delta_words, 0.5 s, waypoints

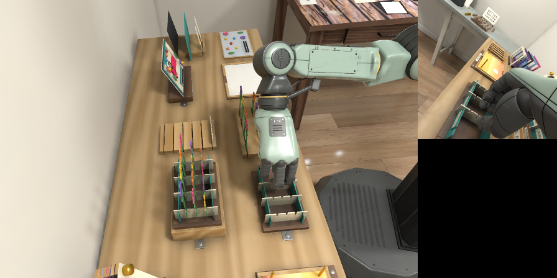R 130 580 389, -1 100 -5, 0 -5 -100, 14, tips 19 39 149, 31 72 150, 8 73 150, -13 49 74. Base. Camera 658, -4 75 66, 100 6 0

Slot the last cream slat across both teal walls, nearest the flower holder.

R left 57 up 30 away 40 cw 24 close 1t500500500i500500500m500500500r500499505 B500500500
